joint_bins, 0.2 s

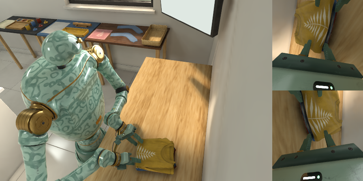R joints 19 45 -50 124 34 -62 -29, 423 -132 75, 59 39 -71, 70 18 69, 42. L joints 29 11 -73 111 18 -110 26, 398 -20 76, 71 -7 -70, -70 -17 -69, 42. Torso joints 354. Base. Camera 636 -472 1015, -30 64 -71, 94 34 -9

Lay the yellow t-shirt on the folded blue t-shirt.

127 130 129 131 129 127 129 98 127 127 128 130 128 125 128 97 128 128 128 128
